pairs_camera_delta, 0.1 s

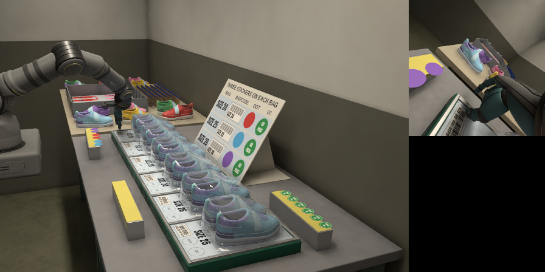R -356 -45 1711, -4 92 39, -31 -39 87, 19, tips 13 23 104, 17 73 105, 5 36 62. Base. Camera 505, 1 -95 -30

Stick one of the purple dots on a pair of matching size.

position x=-1 y=-7 z=-3 rotation rx=-6.4 ry=+8.0 rz=+0.9 grip=-8 thumb thumb_x=+0 thumb_y=+3 thumb_z=+0 index index_x=-4 index_y=-12 index_z=+0 middle middle_x=+0 middle_y=+0 middle_z=+0 | base forward=+0 left=+0 turn_left=+0.0
